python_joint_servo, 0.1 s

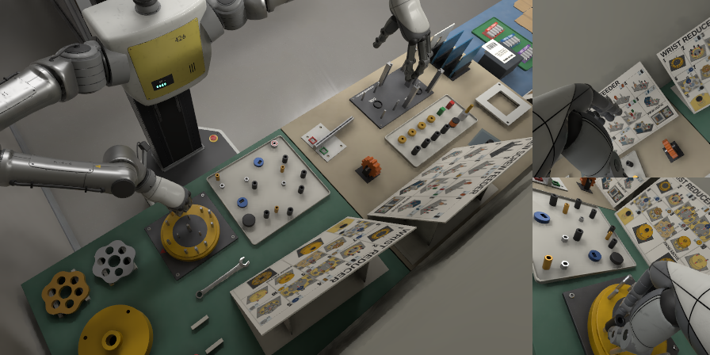R joints 107 82 -114 131 -112 33 -132, 469 -203 72, 0 0 -100, 82 57 0, 4, tips 16 36 134, 17 64 135, 7 49 68, -11 46 60. L joints 80 83 -34 110 88 -98 46, 591 381 405, 0 0 -100, -100 0 0, 104, tips 9 10 133, 25 -112 135, 7 -113 135, -11 -113 131. Torso joints 646. Base. Camera 915 -279 1025, -35 31 -88, 60 80 4
right.servo_j([1.866, 1.438, -1.994, 2.283, -1.952, 0.575, -2.310])
right.gripper.move(0.004)
right.move_thumb(0.016, 0.036, 0.134)
right.move_index(0.017, 0.064, 0.135)
right.move_middle(0.007, 0.049, 0.068)
right.move_ring(-0.011, 0.046, 0.060)
left.servo_j([1.392, 1.452, -0.590, 1.915, 1.531, -1.702, 0.794])
left.gripper.move(0.104)
left.move_thumb(0.009, 0.010, 0.133)
left.move_index(0.025, -0.112, 0.135)
left.move_middle(0.007, -0.113, 0.135)
left.move_ring(-0.011, -0.113, 0.131)
torso.move(0.646)
base.move(0.000, 0.000, 0.000)

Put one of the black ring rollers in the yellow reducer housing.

right.servo_j([1.867, 1.430, -2.005, 2.284, -1.975, 0.569, -2.288])
right.gripper.move(0.000)
right.move_thumb(0.016, 0.049, 0.130)
right.move_index(0.019, 0.051, 0.131)
right.move_middle(0.007, 0.049, 0.067)
left.servo_j([1.394, 1.451, -0.591, 1.913, 1.531, -1.704, 0.794])
